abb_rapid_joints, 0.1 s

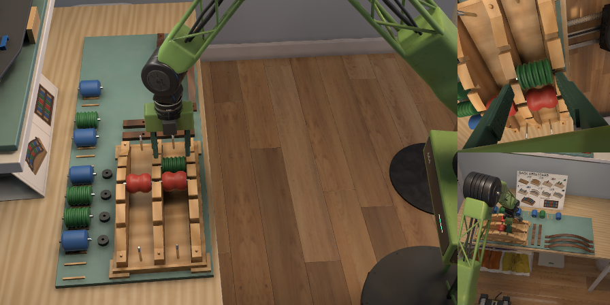R joints 1 41 107 11 33 -110, 823 16 916, -2 10 -99, -98 -19 0, 66. Torso joints 648. Base. Camera 605 1011 2001, 5 -68 -73, -100 -9 1
MoveAbsJ [0.6,40.7,107.4,10.5,33.4,-110.4], vmax, fine, tool0;
g_MoveTo 66.0;
Set_torso [648.2];
Set_base [0.0,0.0,0.0];

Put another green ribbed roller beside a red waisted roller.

MoveAbsJ [2.0,41.0,102.5,8.3,37.6,-109.5], vmax, fine, tool0;
Set_base [0.1,0.1,0.0];
